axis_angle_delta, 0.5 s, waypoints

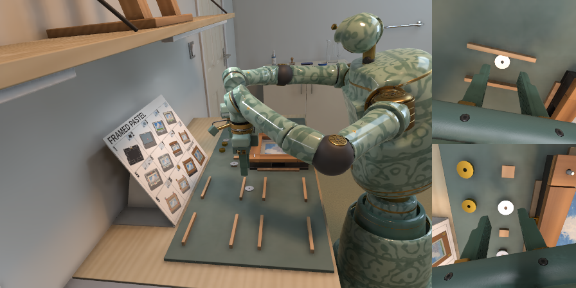R 595 45 84, 1 2 -100, -96 -28 -2, 38. L 532 324 84, -1 0 -100, 0 -100 0, 38. Base. Camera 414 1149 531, 22 -89 -40, -98 -19 -10

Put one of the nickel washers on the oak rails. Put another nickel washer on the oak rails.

right position: -0.2 0.9 -5.4; rotation: -0.02 0.06 -1.00 1.2; gripper: 3.8
left position: -0.8 0.1 -6.2; rotation: -0.40 0.66 0.64 0.8
base: 0.0 0.0 0.0
